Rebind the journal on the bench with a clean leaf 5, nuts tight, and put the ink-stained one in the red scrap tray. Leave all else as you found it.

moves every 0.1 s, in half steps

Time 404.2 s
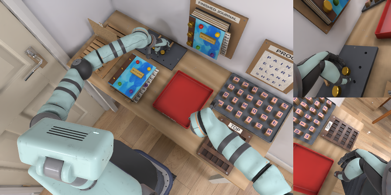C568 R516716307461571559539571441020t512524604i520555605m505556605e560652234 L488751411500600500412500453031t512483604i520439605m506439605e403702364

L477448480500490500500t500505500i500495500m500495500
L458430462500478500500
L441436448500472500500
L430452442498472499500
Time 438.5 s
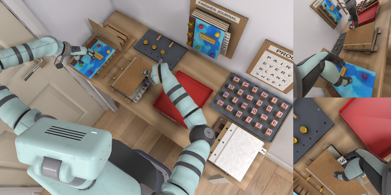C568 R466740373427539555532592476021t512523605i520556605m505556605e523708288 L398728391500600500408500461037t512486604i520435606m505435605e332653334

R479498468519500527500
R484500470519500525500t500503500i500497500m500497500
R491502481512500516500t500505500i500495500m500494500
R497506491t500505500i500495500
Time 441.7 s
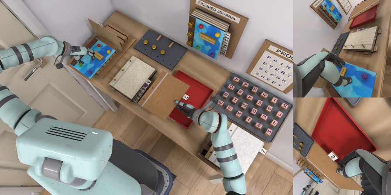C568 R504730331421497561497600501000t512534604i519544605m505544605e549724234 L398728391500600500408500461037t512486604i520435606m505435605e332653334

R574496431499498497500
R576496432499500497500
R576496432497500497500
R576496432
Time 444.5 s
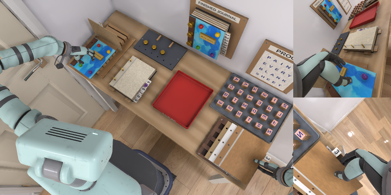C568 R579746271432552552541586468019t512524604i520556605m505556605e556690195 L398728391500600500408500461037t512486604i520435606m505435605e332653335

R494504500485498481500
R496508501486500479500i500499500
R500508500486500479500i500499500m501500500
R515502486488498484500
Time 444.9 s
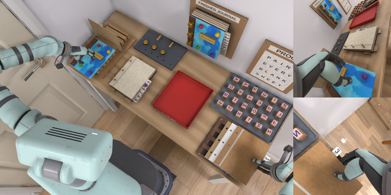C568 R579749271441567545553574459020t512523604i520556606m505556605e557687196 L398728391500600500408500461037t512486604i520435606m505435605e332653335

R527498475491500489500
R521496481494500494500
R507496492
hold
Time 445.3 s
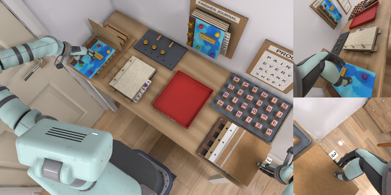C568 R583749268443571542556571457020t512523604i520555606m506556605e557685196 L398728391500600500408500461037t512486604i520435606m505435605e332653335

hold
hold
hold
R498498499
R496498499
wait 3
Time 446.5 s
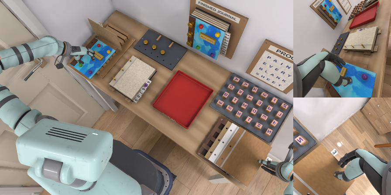C568 R580737270446573541559568456020t512523604i520555606m506556605e557677196 L398728391500600500408500461037t512486604i520435606m505435605e332653335

R434460557498500499500
R430474562
R430484564500500500500e516536543
R428492563e515542551
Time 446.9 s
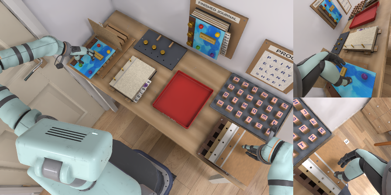C568 R565731284447575540559567454020t512523604i520555606m506556605e560681203 L398728391500600500408500461037t512486604i520435606m505435605e332653335

R428496563e514542561
R430496564500500500500
R430498564
R429498566
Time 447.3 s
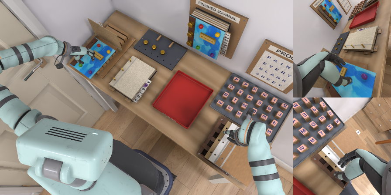C568 R549731298447575540559566454020t512523604i520555606m506556605e562689218 L398728391500600500408500461037t512486604i520435606m505435605e332653335

R427498565
R430498564
R430498564501500498500
R430498564e484524589
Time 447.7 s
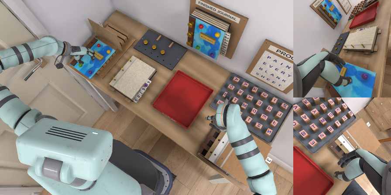C568 R533732313448575539560566454020t512523604i520555606m506556605e562694236 L398728391500600500408500461037t512486604i520435606m505435605e332653335

R430498564
R430500564
R430500564500500500500
R430500564
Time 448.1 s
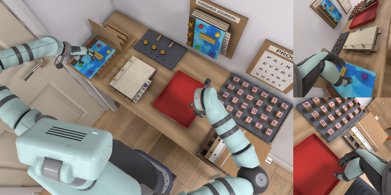C568 R517732328448576539560565454020t512523604i520555606m506556605e556697256 L398728391500600500408500461037t512486604i520435606m505435605e332653334

R432500563
R432502563
R430502562
R430502562501500498500e448480574
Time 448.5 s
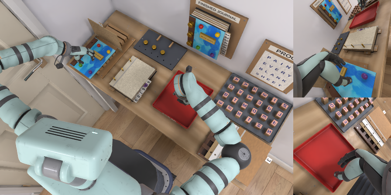C568 R502733343448576539560565454020t512523604i520555606m506556605e546697274 L398728391500600500408500461037t512486604i520435606m505435605e332653334

R432502563e442478570
R432502563
R430504562
R433512561
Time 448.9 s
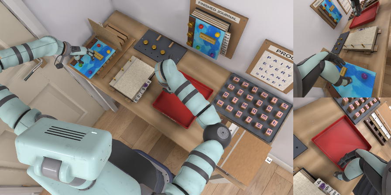C568 R486735357449577538561564453020t512523604i520555606m506556605e531693289 L398728391500600500408500461037t512486604i520435606m505435605e332653334

R444536552e432502544
R456556539e440510531
R471554525e456514520
R481542513
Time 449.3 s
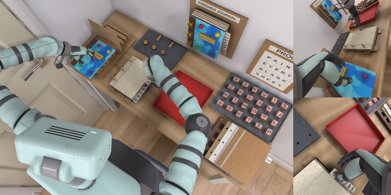C568 R475745367449577538561564453020t512523604i520555606m506556605e518694296 L398728391500600500408500461037t512486604i520435606m505435605e332653334

R492522506
hold
hold
hold
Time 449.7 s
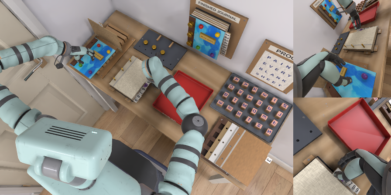C568 R474748368448576539561564454020t512523604i520555606m506556605e516696297 L398728391500600500408500461037t512486604i520435606m505435605e332653334

hold
hold
R504496495
hold
hold
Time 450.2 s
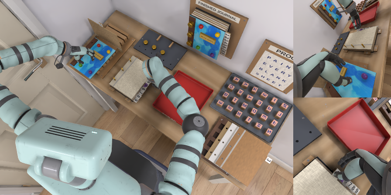C568 R474748368449576539561564454020t512523604i520555606m506556605e517696296 L398728391500600500408500461037t512486604i520435606m505435605e332653334

hold
R487502508501500503500
R476502518506500506500
R480488510514500515500e506504495
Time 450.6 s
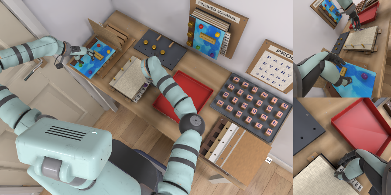C568 R471749370446573541558568456020t512523604i520555606m506556605e514696297 L398728391500600500408500461037t512486604i520435606m505435605e332653334

R489472501519500525500m499500500e535512482
R486470498521500527500
R478476497521500527500
R478484495521500527500
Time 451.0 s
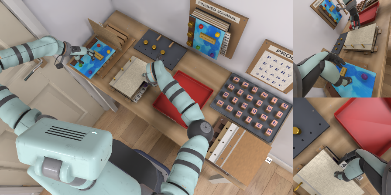C568 R467743371433554551543584467021t512523604i520555606m505556605e521701293 L398728391500600500408500461037t512486604i520435606m505435605e332653334

R482490490521500527500
R488492486521500526500
R488494484521500526500
R490496484521500527500
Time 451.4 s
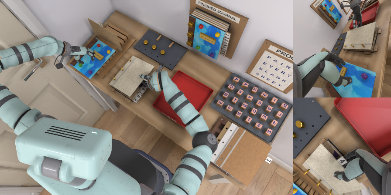C568 R463741369424531558525595481021t512523604i520556606m505556605e525712285 L398728391500600500408500461037t512486604i520435606m505435605e332653334

R492498487519500525500t500503500i500496500m500497500
R495502490512500514500t500505500i500494500m500495500
R500506494t500505500i500494500
R501506496t500505500i500493499m500495500
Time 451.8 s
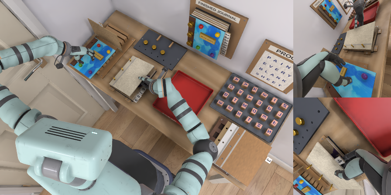C568 R462742367422519560516598488011t513527605i520551606m505552605e526720279 L398728391500600500408500461037t512486604i520435606m505435605e332653334

R501506496t500505500i500499499m500495500
Rt500504500m500495500
R501500496501500503500t500505500m500495500
R499500497510498514500t500505500m500495500
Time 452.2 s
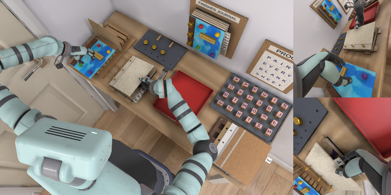C568 R462743367421517559514599490004t513532605i520550605m505546606e526720278 L398728391500600500408500461037t512486604i520435606m505435605e332653334

R498500499518498524500m501500500
R501500498519500525500t502516493i499493498m500493496
R501500498518502522500t504532482i497485494m499486491
R501500498515502519500t507540470i496480490m498480485e481538475
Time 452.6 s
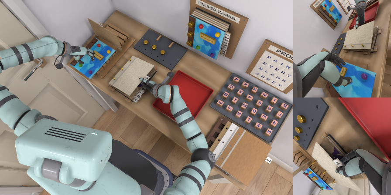C568 R463742367420498560498600501000t513534604i519546604m505545606e524728272 L398728391500600500408500461037t512486604i520435606m505435605e332653334

R501500496510500514500t506539471i497484492
R502498494509500511500t507540471i497484492m498478485
R502496494509500511500i497485493m498479486
R502492494m498478485
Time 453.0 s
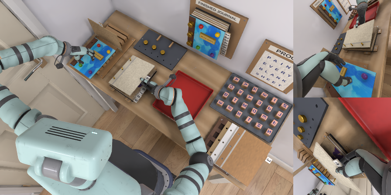C568 R463742367421488560490599507000t514534604i519544604m505545605e522732269 L398728391500600500408500461037t512486604i520435606m505435605e332653335

R502490494
R499490496
hold
hold
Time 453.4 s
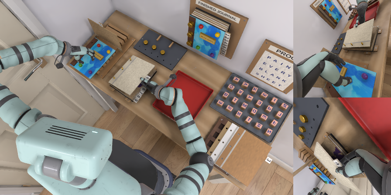C568 R464741367421487560490599507000t514534604i519545604m505545605e523733268 L398728391500600500408500461037t512486604i520435606m505435605e332653334

hold
hold
R497500497502500494500
R494506498502500488500
R494504500506500494500
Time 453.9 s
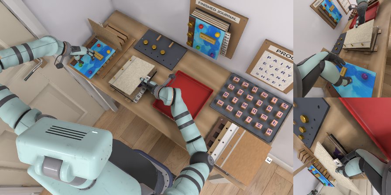C568 R463742367420491560495600508000t514534604i519545604m505545605e523732269 L398728391500600500408500461037t512486604i520435606m505435605e332652334

R496504499510500501500
R499502497511498506500t505541471m498479485
R499502496508498509500
R499498496508500509500
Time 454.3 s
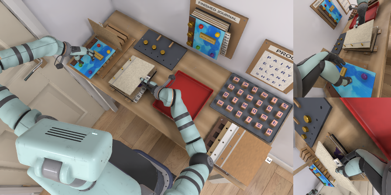C568 R463742367420488559494599513000t514534604i519545604m505545606e522733268 L398728391500600500408500461037t512486604i520435606m505435605e332653335

R499494496506500508500
R499490496
R499486496505498506500
hold
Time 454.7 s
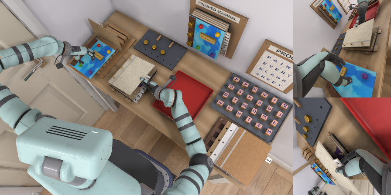C568 R463741367421484559491599514000t514534604i519545604m505544605e522734267 L398728391500600500408500461037t512486604i520435606m505435605e332653334

Rt504540471
R501496496502500501500t503538473i497482490
hold
R506494494500500500500
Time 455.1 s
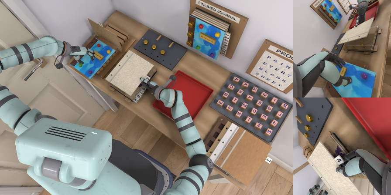C568 R463740367421483558491598515000t514536604i520546604m505544605e522734267 L398728391500600500408500461037t512486604i520435606m505435605e332653334

R527474475494500498500
R550456453487500494500 L504496495500504500500t500496500i500503500m500503500
R563454440483500493500 L519490487501516504500t500494500i500506500m500505500
R568462436485500493500e559474460 L533484481500526506500m500505500
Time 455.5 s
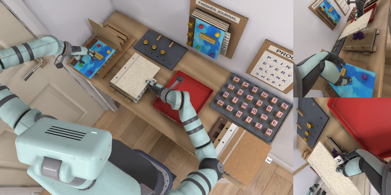C568 R473734358421491560494600507000t514536604i520546604m505544605e533729262 L400727390499600500406499466032t512483604i520438606m505438605e332654335

R571478434491500495500 L543484478500532508500t500495500i500506500m500505500
R571490434494500498500 L545488476500534508500t500498500i500502500m500503500
R573496435496498499500 L549490478500534506500t501495499i499504499m500503499
R573496435499498497500 L551490476500534506500t500499500i500502500m500502500
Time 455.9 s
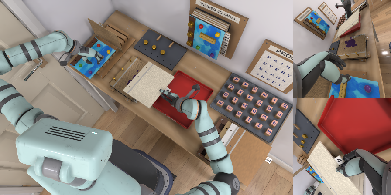C568 R489731345421497561497600501000t514536604i520546604m505544605e544726248 L409725386493600501401493490023t513479604i520443605m505443605e334662341

R573496433 L554492475501534509500t500496499i500503499m500502499
R573496433499498497500e527486427 L559494472501534509500t501489497i499506498m500506498e538544546
R572496432 L561494471500534506500t500499500i500501500m500501500
R572496432499500497500 L563494472500534506500t501494499i500503500m500503500
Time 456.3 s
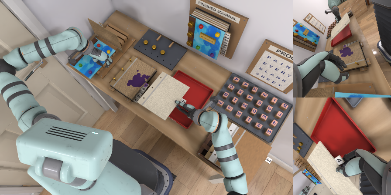C568 R505731331420499560499600501000t514536604i520546604m505544605e550723232 L422724381488599504402487517011t513471603i519448604m505447604e341672351

R573496433499500497500 L563496472500532508500t499506502i501496502m500497502
R573496433 L566498470500532508500i500497501m500498501
R573498435498498499500 L573502468504526514500
R573498435497500497500 L580504466510520520500
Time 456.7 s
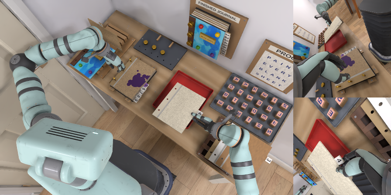C568 R521731317420501560501600499000t514536604i520546604m505544605e554716216 L437725375481598508410479539019t512476605i520445606m505445605e356679361

R573496435 L587508464514516523500
R571496434e499472449 L589512463514516521500
R571498434499498497500e497472455 L589518463514516521500
R570496436 L584524466514516521500
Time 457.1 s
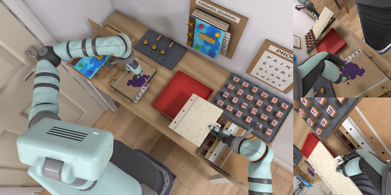C568 R538731302420503560503600498000t514536604i520546604m505544605e554708203 L456728368466591521421460546020t512477605i520444606m505444605e382681368

R572496439499500497500 L572530470514516521500
R572498439497500497500t502537474 L558540476514516523500
R570500438 L539558483515512519500
R569506440499500497500 L524574491512504514500
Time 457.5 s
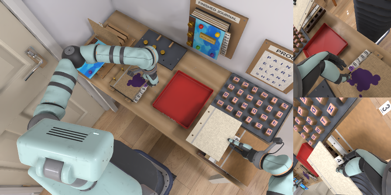C568 R554732289420506560504600496000t514535604i520546604m505544605e554700196 L470738364453581535435442549020t512477605i520444606m505444605e404684367

R570510442499500497500 L510568495510500509500
R570516444 L501548498506500506500
R570518444497500497500 L496524499
R565518447
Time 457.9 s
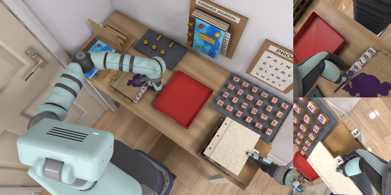C568 R571735276421508560506600495000t514535604i520546604m505544605e555695195 L471749363448576539439435546020t512477605i520444606m505444605e410690365

R537510468 L498498499
R509502490
R498498499
hold
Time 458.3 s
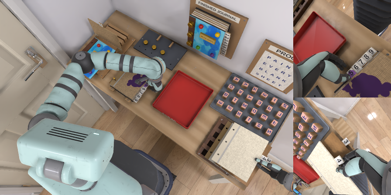C568 R576737272421508560506600495000t514535604i520546604m505544605e555695196 L472749363449577539439436546020t512477605i520444606m505444605e409690365

hold
hold
R496496501 L496496501
R493498502
hold
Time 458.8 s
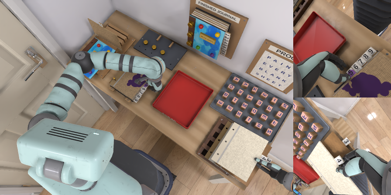C568 R576737272421509560507600495000t514535604i520546604m505544605e555695196 L471749363449577539439436546020t512477605i520444606m505444605e409690365

R494496500 L496498501
hold
hold
L484500510503500503500
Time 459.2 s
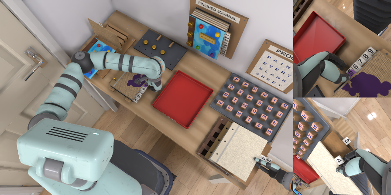C568 R576737273421509560507600495000t514535604i520546604m505544605e555695196 L471749363449577539439436546020t512477605i520444606m505444605e409690365

L473502519506500508500
L479488514512500516500
L488472505518500524500
L484472503521500527500
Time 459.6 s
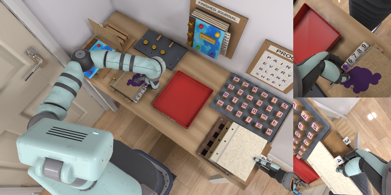C568 R575737273421509560507600494000t514535604i520546604m505544605e555695196 L467747367440566545447425540020t512477605i520444606m505444605e411686365

L479478506521500526500
L480484504521500526500
L485488500521500526500
L490492497519500527500
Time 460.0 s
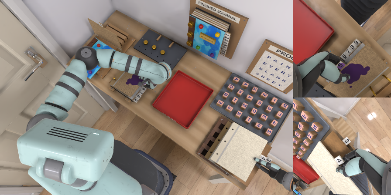C568 R576737273421509560507600494000t514535604i520546604m505544605e555695196 L463743368429545554464411527020t512477605i520444606m505444605e419680363

L494494498519500527500
L497496497519500525500
L497498497520500523500t500496500i500504500m500503500
L497502497512500514500t500494500i500506500m500505500
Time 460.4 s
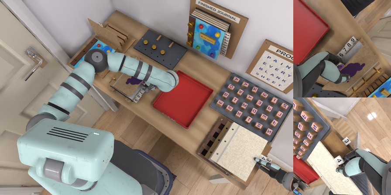C568 R576738273421509560507600494000t514535604i520546604m505544605e555695196 L462742368422521559483402513019t512477605i520445606m505445605e429678358

L497506497t500494500i500507500m500505500
L496508499t500494500i500507500m500506500
Rt501537474i495481489m498480486 L498506499t500495500i500507500m500506500
L499502497t500495500i500507500m500506500
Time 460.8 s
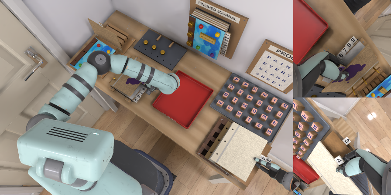C568 R576737273421509560507600494000t514535604i520546604m505544605e555695196 L463744367422519559485402512004t512469605i520452606m505452606e431679357

L498500499501500503500t500495500i500506499m500506500
L496500501509500511500t501492497i499507497m500504498
Rt502537475i496483491 L496500501518500522500t503475488i496513494m499510493
L496500499519502525500t506461475i494519490m498516489
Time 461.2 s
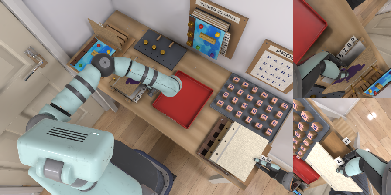C568 R576738273421509560507600494000t512535604i520545604m505545605e555695196 L462744367420508560494400505000t512469605i520457606m505457604e436680353

L498498499516502522500t508457469i494520488m498517488
Rt503537475i497482490 L499496497514500517500t508458470m498516489
L499494497511500512500m498517489
L499492497508500509500t508460471
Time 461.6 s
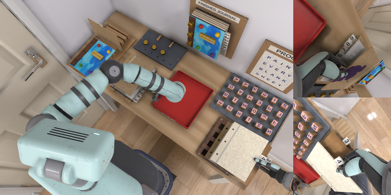C568 R576738273421509560507600495000t512535604i518546604m505545605e555695196 L463743367421490560508400494000t511466604i520457605m505456604e442681348

L499492496506500506500
L501490496
L501490498
L498492499499500502500
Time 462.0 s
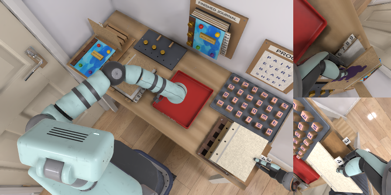C568 R576738273421509560507600495000t512535604i518546604m505545605e555695196 L464742367421486560511401492000t512466604i520457605m505455604e444681346

hold
hold
hold
L505464491495500494500
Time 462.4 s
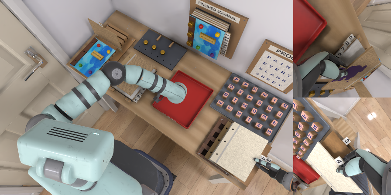C568 R576738273421509560507600494000t512535604i518546604m505545605e555695196 L464741367421487560511401493000t512466604i520457605m505455605e444681346

L515432486492500487500e490446512
L521432488486500479500
L523448488481500475500
L524458491477500472500
